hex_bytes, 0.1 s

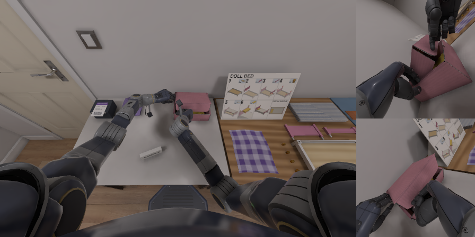R 14 597 461, -44 57 69, 89 22 39, 0, tips 21 44 80, 17 49 125, 6 44 74, -10 40 66, -22 39 60. L -39 628 569, 51 76 41, -79 60 -13, 8, tips 15 -35 125, 23 -59 125, 6 -58 125, -10 -40 66, -22 -39 59. Base. Head 0 56. Camera 1488, 0 83 56, 100 0 0

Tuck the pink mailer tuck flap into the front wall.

7F5809815800800800FFF800800800800800800800800800800800800800800800800800800800800800FFF800800800800800800800800800800800800800800800800800800800800
